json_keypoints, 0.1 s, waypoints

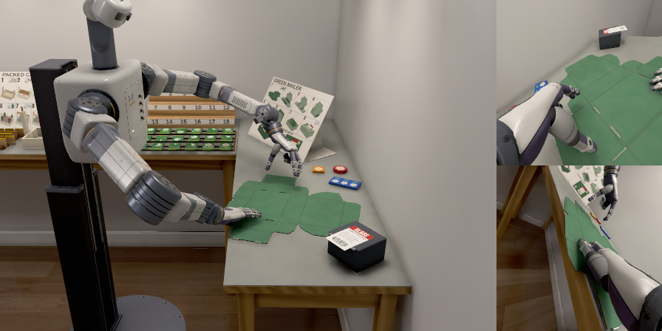R 440 -56 763, 26 13 -96, 49 83 25, 30, tips 57 104 74, 23 144 96, 3 154 102, -18 145 98, -40 123 85. L 576 235 869, -13 -36 -93, -91 41 -4, 96, tips 15 12 123, 24 -106 124, 6 -107 125, -10 -40 66, -21 -39 59. Base. Camera 619 -1363 1594, -10 91 -40, 99 10 0
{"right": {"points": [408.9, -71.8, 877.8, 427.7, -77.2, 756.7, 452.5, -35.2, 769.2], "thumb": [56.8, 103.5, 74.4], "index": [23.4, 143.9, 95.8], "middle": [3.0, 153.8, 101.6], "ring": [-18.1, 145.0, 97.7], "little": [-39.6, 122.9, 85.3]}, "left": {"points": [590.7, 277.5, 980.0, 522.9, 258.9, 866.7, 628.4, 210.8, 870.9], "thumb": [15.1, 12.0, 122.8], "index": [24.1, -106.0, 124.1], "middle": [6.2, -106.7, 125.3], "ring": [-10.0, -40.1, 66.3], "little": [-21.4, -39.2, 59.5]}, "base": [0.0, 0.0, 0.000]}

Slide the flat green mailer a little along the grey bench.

{"right": {"points": [404.8, -69.8, 870.5, 424.4, -73.2, 750.8, 441.8, -43.6, 758.0], "thumb": [55.8, 103.6, 74.4], "index": [26.5, 135.1, 104.6], "middle": [6.8, 143.1, 111.9], "ring": [-17.3, 144.2, 97.2], "little": [-39.8, 122.5, 85.6]}, "left": {"points": [615.2, 295.6, 972.1, 542.4, 254.1, 868.5, 652.2, 216.8, 871.2], "thumb": [15.5, 11.8, 123.2], "index": [23.3, -105.6, 124.3], "middle": [5.8, -106.5, 124.9], "ring": [-10.0, -40.1, 66.8], "little": [-20.8, -38.6, 60.2]}, "base": [-0.2, -0.3, 0.000]}
